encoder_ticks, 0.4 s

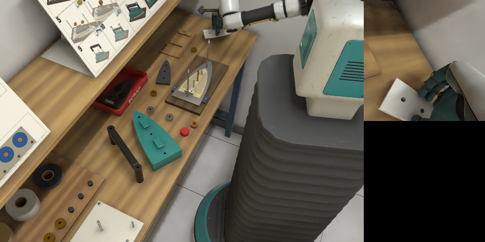R joints -21 49 83 8 -59 92, 272 -632 49, 0 -1 -100, 23 -97 1, 29, tips 14 24 124, 20 68 125, 4 69 126, -12 63 122, -27 65 109. Torso joints 457. Base. Camera 279 650 1035, 7 -61 -79, -99 -12 1
1804,2606,2996,2143,1380,3100,29,14,24,124,20,68,125,4,69,126,-12,63,122,-27,65,109,457,0,0,2048

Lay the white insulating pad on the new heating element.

1782,2561,3145,2072,1347,3019,14,17,45,118,20,57,122,5,61,123,-12,63,122,-27,65,109,457,0,0,2048
